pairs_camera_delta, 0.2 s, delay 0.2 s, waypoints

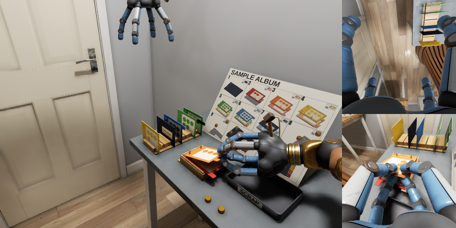R 172 125 679, -85 8 53, 49 50 72, 16, tips 0 -18 178, 17 -1 178, 0 17 178, -18 0 178. L -107 -320 875, 0 90 44, 97 10 -21, 195, tips 0 110 179, 110 0 179, 0 -110 179, -110 0 179. Base. Camera 496, 0 -89 -45

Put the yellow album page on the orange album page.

R: position x=+3 y=+3 z=-2 rotation rx=-2.3 ry=+0.7 rz=-1.4 grip=+12 thumb thumb_x=+0 thumb_y=-4 thumb_z=+0 index index_x=+8 index_y=+1 index_z=+1 middle middle_x=+1 middle_y=+7 middle_z=+1 ring ring_x=-6 ring_y=+0 ring_z=+0 | L: position x=+0 y=+0 z=+0 rotation rx=+0.2 ry=+0.0 rz=+0.2 | base forward=+0 left=+0 turn_left=+0.0
